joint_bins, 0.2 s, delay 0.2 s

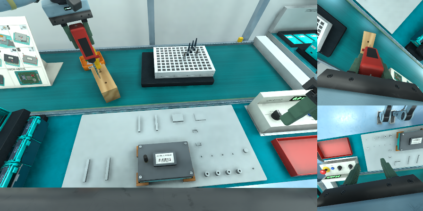R joints 143 70 -89 134 -68 101 -124, 345 -294 277, 1 0 -100, -17 98 -1, 59. L joints 133 28 -95 57 -81 98 -121, 648 256 261, -1 0 -100, -49 87 0, 42. Torso joints 375. Base. Head 0 54. Camera 199 1 517, 58 0 -81, 0 -100 0

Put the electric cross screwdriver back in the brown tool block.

128 128 128 128 128 128 128 138 128 128 128 128 128 128 128 75 128 128 128 128 128 128
